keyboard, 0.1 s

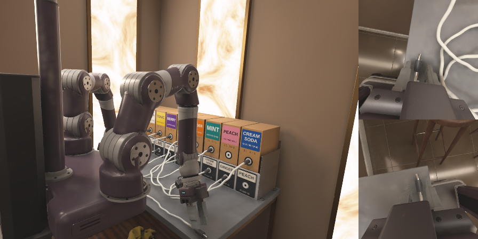R 91 450 630, 23 90 -37, -73 -10 -68, 34. L -409 451 1151, -29 91 29, 73 1 69, 34. Base. Camera 488, 1 16 99, 100 -5 0

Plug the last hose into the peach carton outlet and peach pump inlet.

R> f6 s1 L> f7
